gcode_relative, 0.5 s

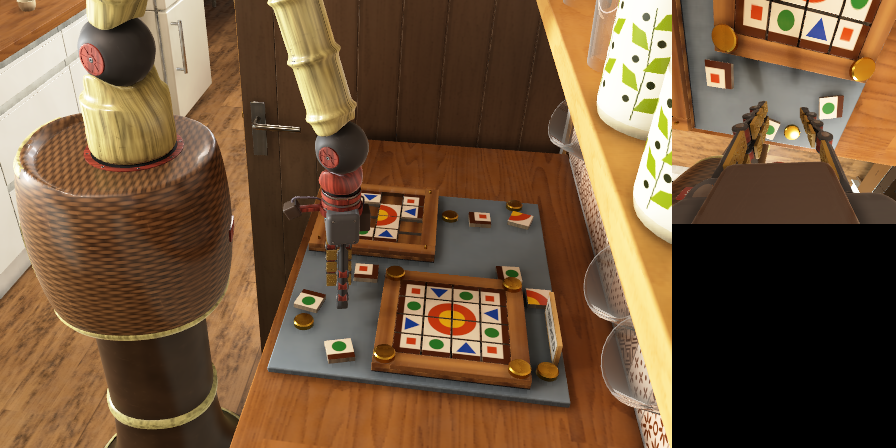R 416 -215 81, 0 2 -100, 6 -100 -2, 52. Base. Camera 385 -1160 843, 2 83 -55, 100 -2 0

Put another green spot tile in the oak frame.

G91 G1 X-4.0 Y-82.2 Z-12.4 A0.1 B-0.1 C3.8 S51.9
